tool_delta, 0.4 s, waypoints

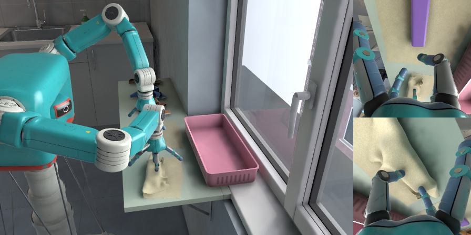R -85 727 996, 0 100 0, -18 0 98, 43, tips 0 -28 123, 96 0 108, 0 28 123, -96 0 108. L -134 670 1212, -1 100 0, 57 1 82, 35, tips 0 24 123, 96 0 109, 0 -24 123, -92 0 112. Base. Camera 768, 0 47 88, 100 1 0

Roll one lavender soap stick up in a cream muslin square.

R499499501501500501501i500500501m500501500r500500500 L500500500500500500501t500500501i500500501m500500500r496500496 B500500500
